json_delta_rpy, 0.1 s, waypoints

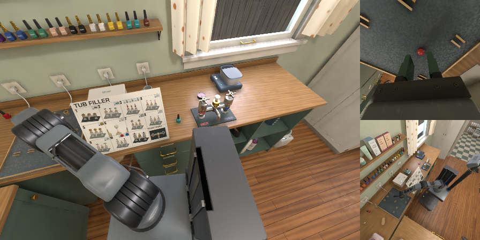R 571 -366 66, 13 -9 -99, -59 -81 0, 32. Base. Head -95 52. Camera -66 91 740, -5 -61 -79, -100 9 0

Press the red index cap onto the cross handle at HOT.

{"arm": {"position": {"x": 2.6, "y": -3.2, "z": -9.1}, "rotation": {"roll": -0.6, "pitch": -0.4, "yaw": 0.3}}, "base": {"forward": 0.1, "left": 0.0, "turn_left": 0.0}, "head": {"pan": 0.1, "tilt": 0.0}}
